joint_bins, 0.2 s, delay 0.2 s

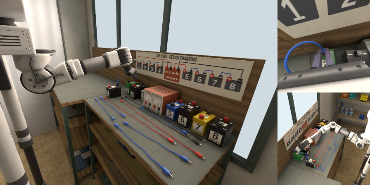R joints 13 104 -102 81 63 -65 78, 922 275 144, 69 3 -72, 3 -100 -1, 12. Torso joints 657. Base. Camera 235 -636 410, 59 74 -33, 79 -61 4

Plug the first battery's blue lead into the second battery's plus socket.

128 128 128 128 128 128 128 57 128 128 128 128
